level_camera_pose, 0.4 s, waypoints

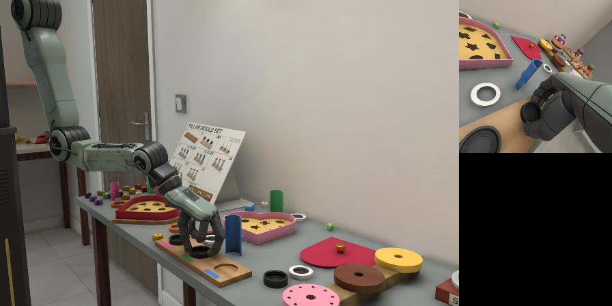R -78 426 1033, 1 100 1, 94 0 -35, 49, tips 19 21 148, 31 89 150, 8 89 150, -13 51 67. Base. Camera 1262, 0 17 98, 100 1 0
R481607508501600501594500465049t500500500i500500500m500500500r500500500 B500500500

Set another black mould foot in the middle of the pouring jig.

R481607508500600501594500465052t500498499i500502500m500502500
